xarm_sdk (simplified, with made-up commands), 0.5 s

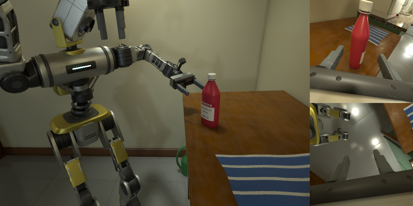R 339 38 402, 0 0 -100, 91 41 0, 56. L 359 388 138, 96 -16 -25, -18 -98 -4, 81. Camera 892 -247 433, -73 56 -39, 63 77 -7
right.set_servo_cartesian([339.2, 37.8, 402.0, 179.8, 0.0, 114.0])
right.set_gripper_position(433)
left.set_servo_cartesian([359.4, 388.4, 137.9, -169.7, -75.6, -20.2])
left.set_gripper_position(626)

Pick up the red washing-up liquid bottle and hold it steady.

right.set_servo_cartesian([339.2, 37.8, 402.0, 179.8, 0.0, 106.0])
left.set_servo_cartesian([361.0, 390.3, 133.1, -178.3, -75.1, -9.5])
left.set_gripper_position(603)
